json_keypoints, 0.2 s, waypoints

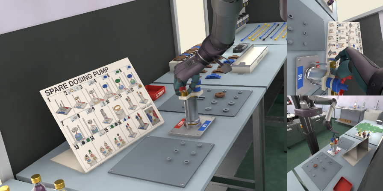R 485 53 962, 36 -35 -86, 70 71 0, 12, tips 14 28 124, 16 66 125, 6 43 70, -10 40 62, -21 40 56. Base. Camera -12 1119 1369, 50 -80 -32, -86 -49 -13
{"arm": {"points": [441.3, 94.9, 1065.6, 473.4, 41.6, 961.8, 495.6, 64.1, 961.9], "thumb": [14.0, 28.2, 124.0], "index": [15.6, 66.2, 125.0], "middle": [6.1, 43.5, 70.4], "ring": [-10.0, 40.1, 61.8], "little": [-21.3, 39.9, 55.9]}, "base": [0.0, 0.0, 0.000]}

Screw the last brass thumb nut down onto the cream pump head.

{"arm": {"points": [471.7, 111.3, 1065.3, 476.7, 50.3, 961.6, 496.2, 55.1, 961.6], "thumb": [16.7, 41.2, 120.5], "index": [16.6, 54.1, 121.9], "middle": [6.0, 43.4, 68.3], "ring": [-10.0, 40.0, 59.2], "little": [-20.8, 40.3, 54.0]}, "base": [0.2, 0.1, 0.000]}
